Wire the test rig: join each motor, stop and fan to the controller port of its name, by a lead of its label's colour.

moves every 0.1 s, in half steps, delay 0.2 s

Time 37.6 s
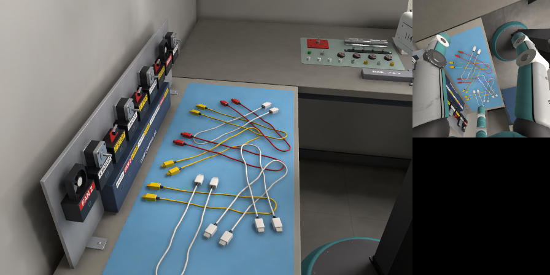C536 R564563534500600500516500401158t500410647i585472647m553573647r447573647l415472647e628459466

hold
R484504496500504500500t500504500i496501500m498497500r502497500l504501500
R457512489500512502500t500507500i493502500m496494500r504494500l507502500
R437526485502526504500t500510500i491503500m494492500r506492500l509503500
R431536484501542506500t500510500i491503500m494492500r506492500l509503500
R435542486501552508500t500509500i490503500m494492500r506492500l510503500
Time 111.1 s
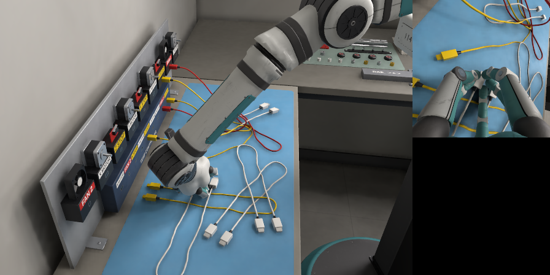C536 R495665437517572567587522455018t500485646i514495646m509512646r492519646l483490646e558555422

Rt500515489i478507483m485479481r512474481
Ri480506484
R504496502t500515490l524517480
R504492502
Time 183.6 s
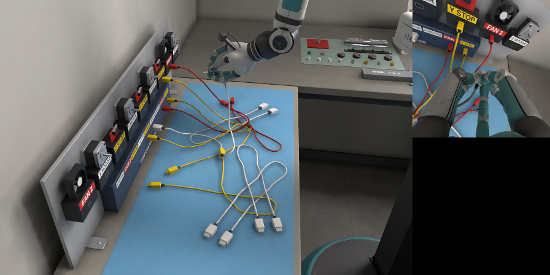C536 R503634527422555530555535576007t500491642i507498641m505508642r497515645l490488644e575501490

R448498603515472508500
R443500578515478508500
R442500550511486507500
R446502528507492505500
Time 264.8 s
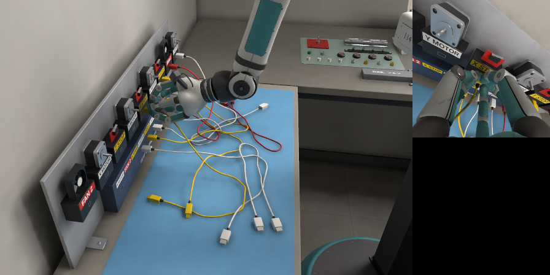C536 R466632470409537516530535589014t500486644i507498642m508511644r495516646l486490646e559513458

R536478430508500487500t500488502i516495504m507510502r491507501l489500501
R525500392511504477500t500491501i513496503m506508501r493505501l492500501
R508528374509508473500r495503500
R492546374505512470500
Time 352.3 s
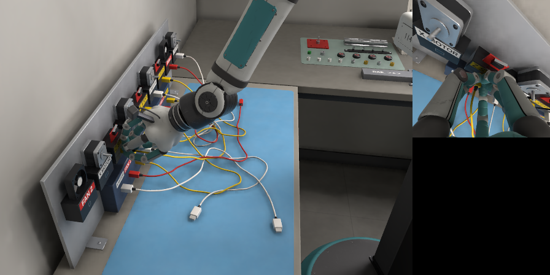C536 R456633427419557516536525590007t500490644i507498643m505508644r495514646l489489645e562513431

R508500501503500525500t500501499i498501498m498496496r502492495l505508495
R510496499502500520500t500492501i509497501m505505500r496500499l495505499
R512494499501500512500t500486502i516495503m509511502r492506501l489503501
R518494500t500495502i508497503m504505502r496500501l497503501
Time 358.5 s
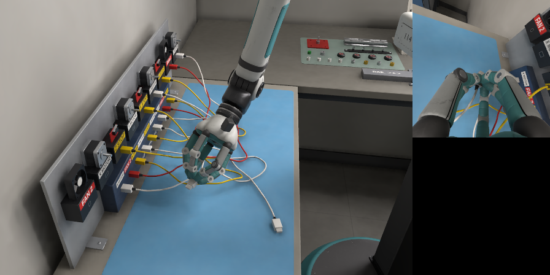C536 R494643420445557439445530578007t500492643i507499642m505509643r497516644l489489645e561509457

R471470561501566510500
R459478558505564513500
R449484557506562515500
R436488551506558517500
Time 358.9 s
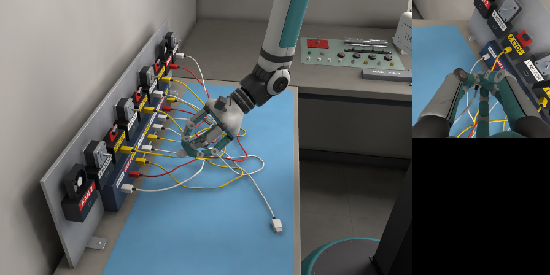C536 R489636432421552467482531593007t500492643i507499642m505509643r497516644l489489645e563504453

R425494542506554517500
R426500530504540515500
R437502519501522510500
R456502511499510506500
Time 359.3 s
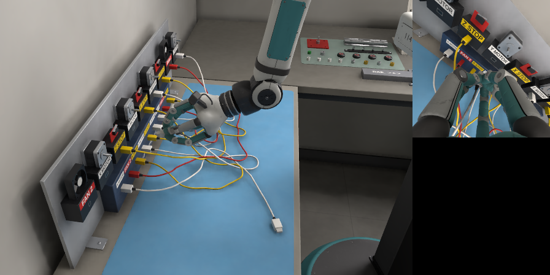C536 R475633445410543506519527594007t500492643i507499642m505509643r497516644l489489645e561508444

hold
R498498500
hold
hold
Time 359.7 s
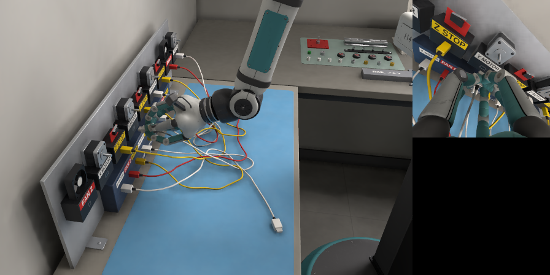C536 R466634448409539516528527592007t500492643i507499642m505509643r497516644l489489645e559514442

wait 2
R502498502
hold
R498498504502500504500
R491500505501498506500
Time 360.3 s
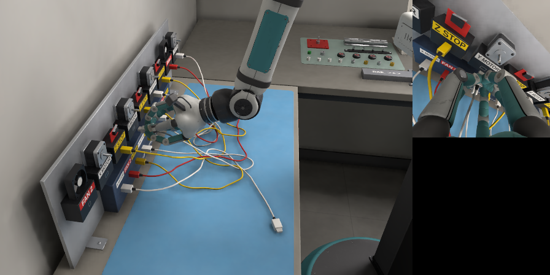C536 R466634447409539516528527592007t500492643i507499641m505509643r497516644l489489645e559514442

R489500505501498506500
R491500505
R494498503
R494498503
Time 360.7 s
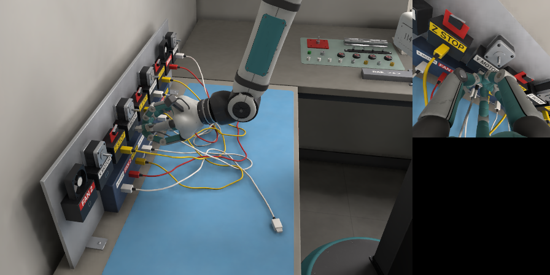C536 R464634448408536515526527593007t500492642i507499641m505509643r497516644l489489645e558516443

R494498503
R492498503r511473480l522518481
R492498503
Rm487481483l522519481
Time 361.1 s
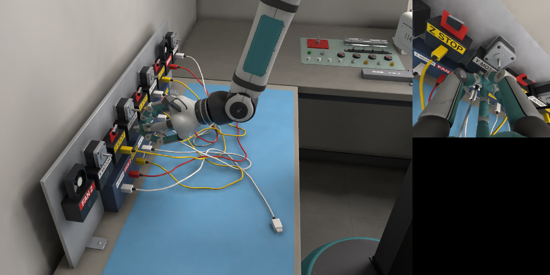C536 R462634448408536515526527593006t500492642i507498641m505508642r497516644l490489644e558517443

hold
hold
hold
R493496505500500502500t500523481i469509470m480472468r518464464l533524465
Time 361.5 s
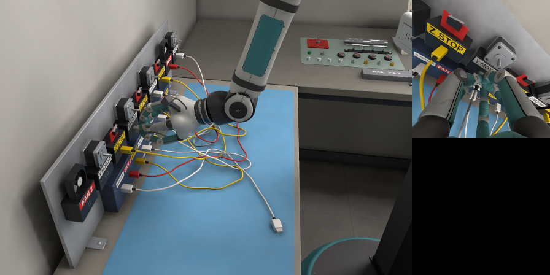C536 R462634448408536515526527593006t500492642i507498642m505508642r497516644l490489644e558517443

R491496505500500504500t500528474i464511459m477468457r521460453l538526454
R489498505t500529473i463511457m477467456r521459451l538526452
R487500507i464511458
R483500506l536526454
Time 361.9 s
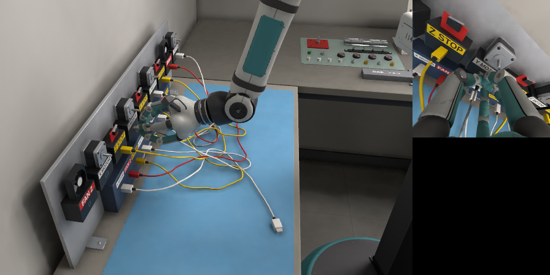C536 R462634448407535515526527593005t500493642i507499641m505507642r498516644l491489644e558517443

R479502508r519459453l537524454
R477502509r517459454
R479502510t500527474m478469458
R487496507t500525476i463511459l538514456
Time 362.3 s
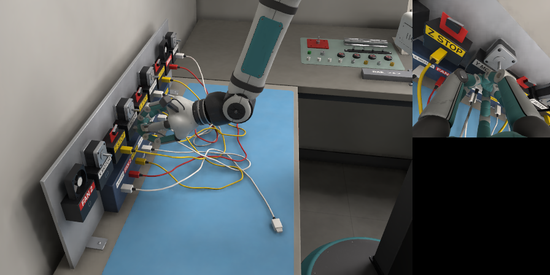C536 R460634448407535515526527593002t500494641i507498640m504506641r500515643l492493642e557518443

Rl538511456
hold
hold
R500488502l538513455
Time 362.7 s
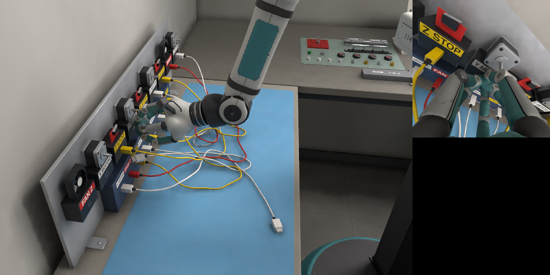C536 R459635449407534515525527593001t500495640i507499640m503506641r499514643l492497642e557520444

R508486501t500523479i466511465m479471463r517463460l535512461
R508486501t500518484i471509472m481474471r514466468l531511469
Rt500514488i477508480m483479478r510471476l525509477
R502496502t500508493i483506487m487484485r509480483l518508485
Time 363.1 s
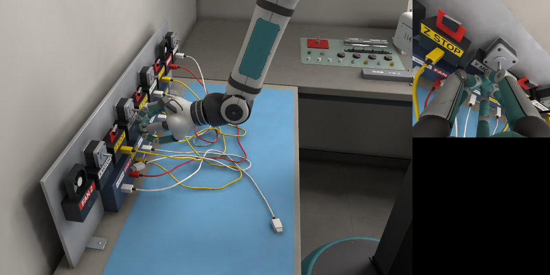C536 R460634449407534515525528593000t500495640i508499641m503506641r498513643l491497642e557519443

Rt500502497i491502494m493488492r507492492l511508491
Rt500496501i499499500m498495498r503499498l503506497
Rt500491504i507497505m503501503r498506503l495504503
Ri507497504m503501502l495505502
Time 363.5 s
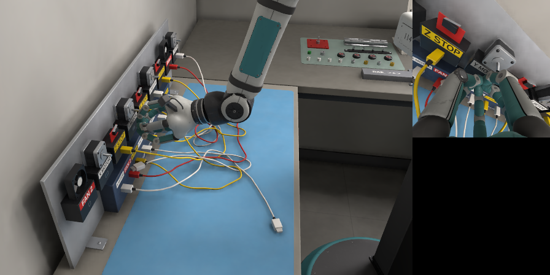C536 R460634449407534515526528593002t500493640i509501641m500509642r489505642l489493643e557518443

hold
Rt500500501i503499501m500498499r501500499l501503499
Rt500512494i489504492m491485489r510486489l516506489
Rt500522485i477507480m484475476r517476476l529509476
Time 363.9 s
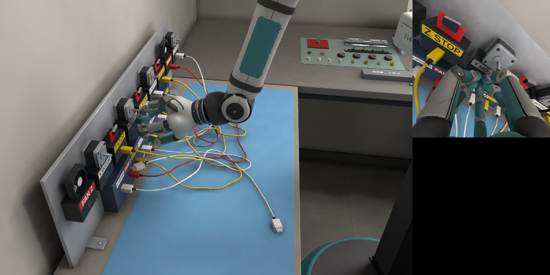C536 R460634449407534515526528593011t500486644i511500643m502511645r488511645l485497646e557518443

Rt500522483i475508476m483474472r518475473l529511473
Rt500513491i484506486m488481483r515482483l519509484
Rt500506496i492503494m493488491r512489491l511507492
Rt500500499i500500501m497495497r508496497l502505498
Rt500494503i509498505m503501502r503503502l494503503
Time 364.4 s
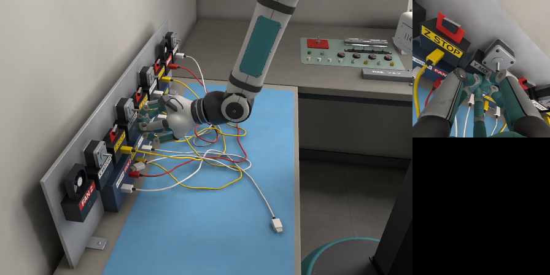C536 R460634449407534515526528593002t500493641i507501639m498507641r488506641l491496642e557518443

Rt500494503i510498505m504503502r502503502l492502504
Rt500496502r503502501
Rt500504498i500501499m497494496r507494495l504504497
Rt500515490i485505488m487481484r515482484l520508484
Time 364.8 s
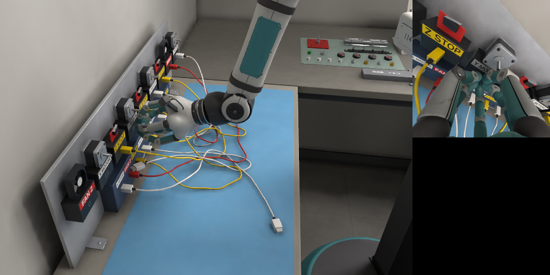C536 R460634449407534515526528593010t500487644i512500642m502510644r488511645l484497645e557518443

Rt500524483i475508476m481473472r521473472l531510471
Rt500518487i478508479r519476475l526511475
Rt500510493i486505488m488482483r516483483l516510486
Rt500504497i494502495m494488490r513489490l508508493
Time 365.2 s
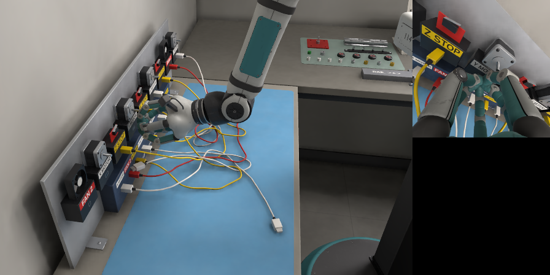C536 R460634449407534515526528593000t500495640i509501639m500507642r490506642l490496641e557518443

Rt500498501i501500501m499494496r507496496l501505499
Rt500493504i509497505m504502501r501503501l493502504
Rt500493504i509497506m505503502r500503502l492502504
Rr500502501
Rt500503498i500500499m498494496r505494496l505503496
